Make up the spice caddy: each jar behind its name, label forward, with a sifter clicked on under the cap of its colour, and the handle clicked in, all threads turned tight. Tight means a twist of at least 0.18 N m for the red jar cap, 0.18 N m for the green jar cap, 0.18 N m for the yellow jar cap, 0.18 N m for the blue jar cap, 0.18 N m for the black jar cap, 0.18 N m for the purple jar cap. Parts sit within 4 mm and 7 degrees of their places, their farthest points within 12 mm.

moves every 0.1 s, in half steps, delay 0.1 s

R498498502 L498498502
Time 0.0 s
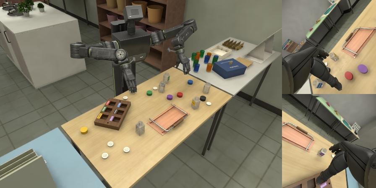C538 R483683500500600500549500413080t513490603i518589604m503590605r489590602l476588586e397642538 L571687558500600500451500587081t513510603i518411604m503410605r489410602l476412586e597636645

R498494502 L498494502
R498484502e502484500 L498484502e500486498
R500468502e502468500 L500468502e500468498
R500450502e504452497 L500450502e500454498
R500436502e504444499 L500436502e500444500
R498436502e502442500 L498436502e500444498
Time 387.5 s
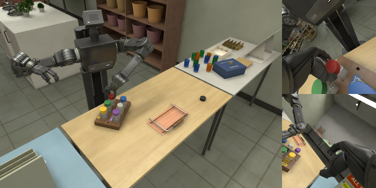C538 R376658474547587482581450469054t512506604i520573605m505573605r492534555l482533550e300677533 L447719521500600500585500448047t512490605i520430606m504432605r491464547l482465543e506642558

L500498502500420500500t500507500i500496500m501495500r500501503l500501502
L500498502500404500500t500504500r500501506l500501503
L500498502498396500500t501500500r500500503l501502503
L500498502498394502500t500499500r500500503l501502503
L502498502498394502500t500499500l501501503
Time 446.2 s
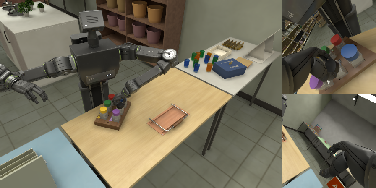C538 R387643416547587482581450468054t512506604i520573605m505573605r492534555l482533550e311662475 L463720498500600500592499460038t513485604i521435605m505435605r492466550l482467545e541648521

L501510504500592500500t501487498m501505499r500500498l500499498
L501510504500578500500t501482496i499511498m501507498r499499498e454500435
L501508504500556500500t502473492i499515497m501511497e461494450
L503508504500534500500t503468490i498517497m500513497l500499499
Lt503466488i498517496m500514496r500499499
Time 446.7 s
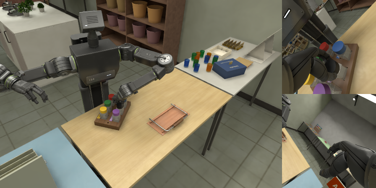C538 R387643416547587482581450468054t512506604i520573605m505573605r492534555l482533550e311662475 L463720499499600500558500418037t513486604i521436605m505436604r491465548l482465543e534648510

Lt503467489m500513496
Lt503470491i498516497m500512497
Lt502473492i498514497m500510497r500499500
Lt502477494i498512498m501508498
Lt501481496i498510498m501506499
Lt501487498i498507499m501504500
L501504504t500495500i500502500m500502500
L501500504t501500500i501500500m499500500
L501498504t500501500i501499500m499499500
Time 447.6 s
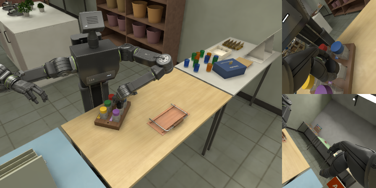C538 R387643416547587482581450468054t512506604i520573605m505573605r492534555l482533550e311662475 L463720499499600500554500416040t512488604i521436605m504435605r492464547l482465543e533648510

L503496504500496498500t500501500i500498500m500498500
L503496504500482498500t500501500i500497500m500497500
L500496502500464500500t500506500i500495500m500494500r500501501l500501501
L500498502500442500500t500506500i499494500m501493500
L500498502500422500500m501496500r500503503l500502504
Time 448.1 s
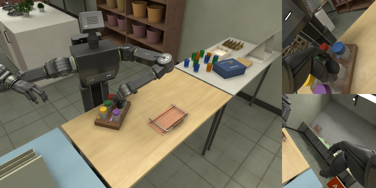C538 R387643416547587482581450468054t512506604i520573605m505573605r492534555l482533550e311662475 L463720499500600500566500425051t512493604i521430605m504429605r492464548l482466543e535647513

L500498502500410500500t500501500r500501506
L500498502500404502500r500501505
L500498502500404502500l501500504
L500500502500406502500t501496500i500503500m500503500r500500503
L500498502500416502500t501494500i500505500m500508500
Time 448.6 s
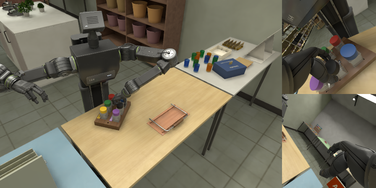C538 R387643416547587482581450468054t512506604i520573605m505573605r492534555l482533550e311662475 L464720498501600500599499486050t512492604i520429605m505429605r492466555l482467549e542644526

L500498502500432502500i500505500l500500501e515486538
L498496502498456502500t500495500i500505500
Lt500496500i500505500m500499500
Lt500499500i499500500m501500500
L500502502500500500500t501484497i499507499m500509498r500500499l500500499
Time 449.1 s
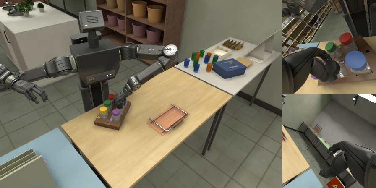C538 R387643416547587482581450468054t512506604i520573605m505573605r492534555l482533550e311662475 L463719498500600500599500511042t513488604i520435605m505433605r492466556l482467550e544642531

L500506502500514500500t503468491i498515497m500517496r500500497l500500498
L502510502500532498500t504459483i498522494m499521492l501500498
L503512504500554498500t503463486i498519495m499519493l501500498
L500512502500572500500t503463486i498521495m499520494r500500498l501500498
L501510504502572500500t502464487i498520495r500500498
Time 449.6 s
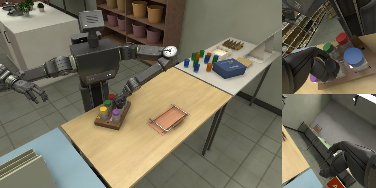C538 R387643416547587482581450468054t512506604i520573605m505573605r492534555l482533550e311662475 L463720499500600500598500482036t514485604i520436605m504436604r492466552l483467547e543645527

L501510504500564502500t502469490i498516497m501516496r500500498l500500498
L501510504500542502500t501475493i499513498m501513497r500500498l500500498
Lt501481496i499509499m501510498r500500498
L501510504500510500500t500485497i499507499m501508498r500500498l500499498
Lt499487498i499506499m501506499r500499498
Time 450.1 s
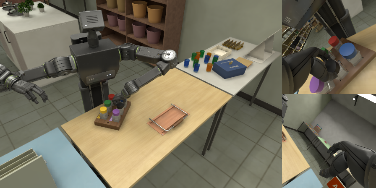C538 R387643416547587482581450468054t512506604i520573605m505573605r492534555l482533550e311662475 L463720499499600500592500460038t514486604i520436605m505436604r492466549l482466544e541647522

hold
Lt500479496i499509499m500509498l500499499
Lt501469491i499514497m500514496r499499499
Lt502464488i499517496m500517495
L502510502500516500500t502463487r500499499
L500510502500542500500t501465488
L498510502500566500500t501468490i498515497m500515496
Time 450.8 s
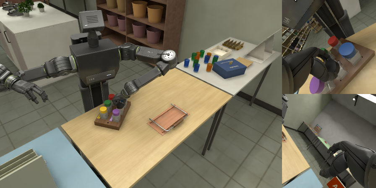C538 R387643416547587482581450468054t512506604i520573605m505573605r492534555l482533550e311662475 L463720499500600499588500453036t515485604i520437605m505436604r492465547l482465543e540648521

L499510504502580500500t500472492i499513498m500514497r500499500
L500510502502572500500t499476494i499511498m500511497
L500508502500548500500t496479495i499509498m500509498
L503508504500526500500t494482497i500508499m500507499
Lt493484497i500508499
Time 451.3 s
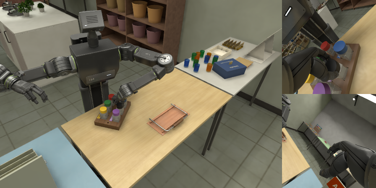C538 R387643416547587482581450468054t512506604i520573605m505573605r492534555l482533550e311662475 L463720498500600500563500422037t518486604i520436605m504437604r492464547l482465543e535649512

Lt493480496i500509499m501508499
Lt493477495i500511499m501510498
Lt493474493i500513498m501511497
L501510504t493473493m501512497
L501510504500506500500t493474493
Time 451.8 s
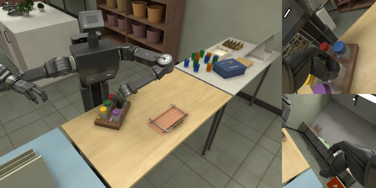C538 R387643416547587482581450468054t512506604i520573605m505573605r492534555l482533550e311662475 L463720498500600500562500422036t517486604i520437605m504437605r492464547l482465543e535649512

L501510504500530500500t492475493i499512497m501511497
L500510502500552500500t492476494i499510498m501510498e462496456
L500510502500550500500t492477494e464492457
Lm501509498
Lt491478495
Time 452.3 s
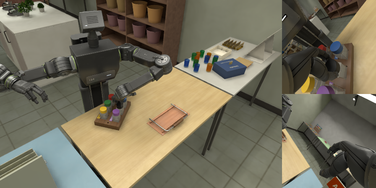C538 R387643416547587482581450468054t512506604i520573605m505573605r492534555l482533550e311662475 L463720498500600500543500410036t519486604i520436605m505437604r492464547l482465543e530647507

L503508504500508500500t489477494
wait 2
Lt487476494
hold
Lt494488498i500506499m501505499
L503504504t501500500i500501500m500501500
L505500503t500501500i500499500m500499500
L505496505t499501500i500498500m500498500
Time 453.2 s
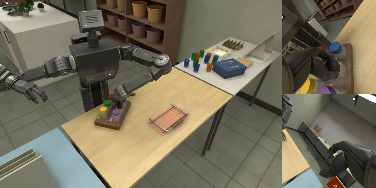C538 R387643416547587482581450468054t512506604i520573605m505573605r492534555l482533550e311662475 L463720499500600500541500409039t520487604i519435605m504437604r492464547l482465543e530647506

L505494505t498502500i500498500m500498500
Lt499503500i500497500m500497500
Lt497507500i500493500m501492500r500502502l500500502
Lt496506500r500502503l500501503
Lt495504500r500502506l500502505
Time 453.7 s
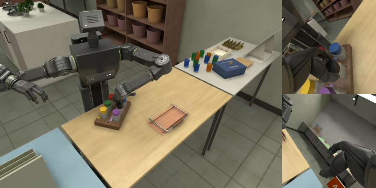C538 R387643416547587482581450468054t512506604i520573605m505573605r492534555l482533550e311662475 L463720499500600500541500409052t517493604i519428605m505429605r492465549l482466544e530647506

Lt496501500
Ll500500502
Lr500500502l501500501
L500498502r500500502l501500501
L500490502
L502478502l500500501e496474501
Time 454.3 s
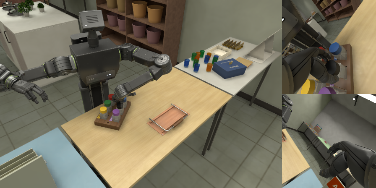C538 R387643416547587482581450468054t512506604i520573605m505573605r492534555l482533550e311662475 L463719499500600500540500409055t513494604i519427605m505427604r492466555l482467549e530646506

L503456504l500500501e495448505
L501436504e495438509
L500420502e492424514
L500418502e493426517
L501432504e491436516
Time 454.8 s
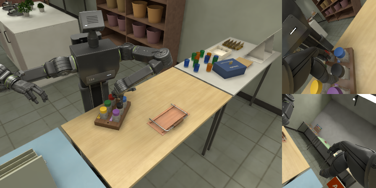C538 R387643416547587482581450468054t512506604i520573605m505573605r492534555l482533550e311662475 L463707499500600499540499409055t513494604i519427605m505427604r492466555l482467550e529634509

L501450504e492452512
L500472502e493472505
hold
L500496502
hold
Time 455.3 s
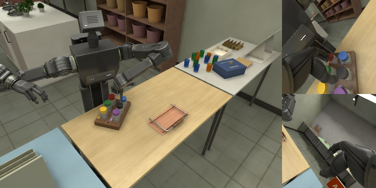C538 R387643416547587482581450468054t512506604i520573605m505573605r492534555l482533550e311662475 L463701499500600500540500409055t513494604i519427605m505427604r492466555l482467550e528628510

hold
L500498502500498502500
L500498500503492504500
L499494492507478507500e510500510
L497490480510458512500e516498520
L497484462516434520500e522496531
L502478439519412527500e532498543
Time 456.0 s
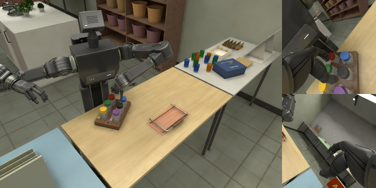C538 R387643416547587482581450468054t512506604i520573605m505573605r492534555l482533550e311662475 L463700497495600504553506415055t513494604i519427605m505427604r492466555l482467550e531628513

L513470410522390533500e538500554
L537462376523368539500e542502566
L576454343524348543500e546506577
L634450314523328549500e548510589
L706452304523312553500e547512597
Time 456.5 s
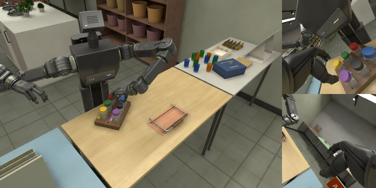C538 R387643416547587482581450468054t512506604i520573605m505573605r492534555l482533550e311662475 L468693475467594503593533484055t513494604i519427605m505427604r492466555l482467550e539628526

L787458315522300557500e545516608
L845466345515296554500e541524607
L830474380506312537500e529522586
L768484417506340513500e518518558
L699498451517368493500
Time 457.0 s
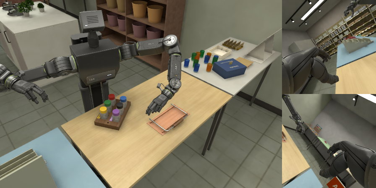C538 R387643416547587482581450468054t512506604i520573605m505573605r492534555l482533550e311662475 L524684439460581458523554581055t513494604i519427605m505427604r492466555l482467550e545631544

L648512487532390484500e506508521
L619524522546404486500e505508517
L610536562559416492500e507514519
L604542600569424502500e507512529
L589544625575436511500e507512531
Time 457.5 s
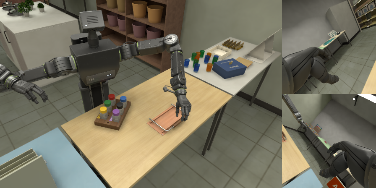C538 R387643416547587482581450468054t512506604i520573605m505573605r492534555l482533550e311662475 L554689440497594465463531587055t513494604i519427605m505427604r492466555l482467550e547633548

L562540637574448520500e505510532
L531532635572462526500e505510528
L507522625564476530500
L492512607556486529500
L484504586545492527500
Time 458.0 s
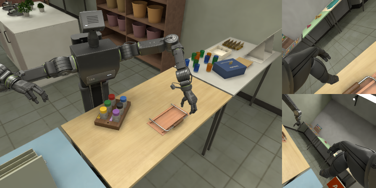C538 R387643416547587482581450468054t512506604i520573605m505573605r492534555l482533550e311662475 L564696467487599510436484575055t513494604i519427605m505427604r492466555l482467550e548635555

L485500564532496521500
L487498541521498515500
hold
hold
L499498504
